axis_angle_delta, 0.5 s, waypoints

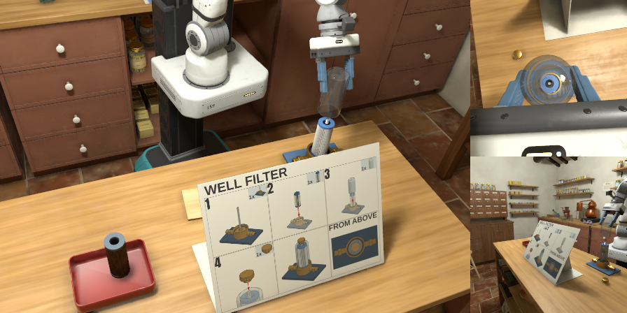R 596 67 277, 53 -14 -84, -26 -97 1, 58. Camera 1261 -674 956, -59 40 -70, 51 86 6

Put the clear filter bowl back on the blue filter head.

position: 0.0 0.4 -9.7; rotation: 0.24 -0.15 0.96 0.3; gripper: 4.8
